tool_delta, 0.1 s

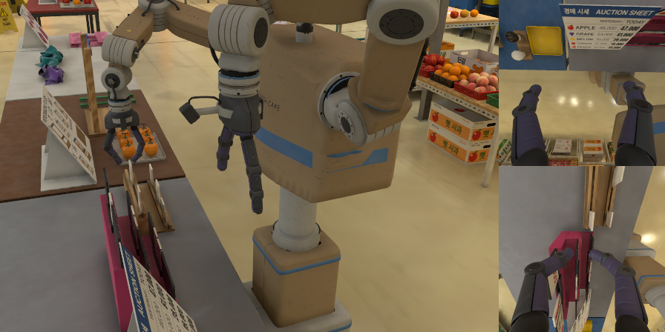R -336 622 1320, 2 100 0, 94 -2 33, 24, tips 0 -21 146, 0 20 146. L -11 377 719, 0 100 0, -39 0 92, 126, tips 0 75 146, 0 -74 147. Base. Camera 888, 1 44 90, 100 -2 0

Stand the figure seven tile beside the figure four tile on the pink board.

R552509517500500500501i500501500 L500500500500500500500 B500500500
